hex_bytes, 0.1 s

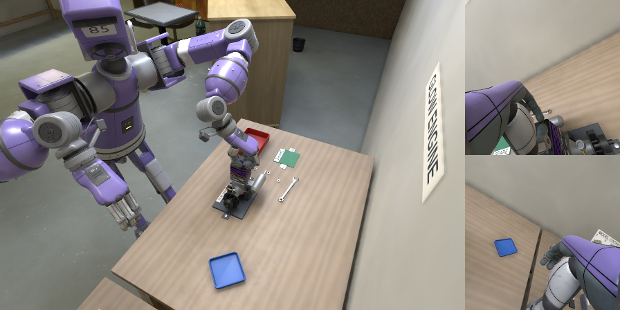R -260 534 396, 0 100 0, 78 0 -62, 69, tips 15 5 125, 21 89 125, 4 89 126, -12 89 122. L 34 637 635, 0 100 0, -97 0 24, 0, tips 17 -35 106, 19 -56 108, 6 -43 70, -10 -40 62. Base. Camera 796, 0 68 74, 100 1 0

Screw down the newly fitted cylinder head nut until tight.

80080080080080080047A8008008008008008008008008008008008008087FC801802801A8CFFF8037F27FC8008008008017FF7F0800800800800800800
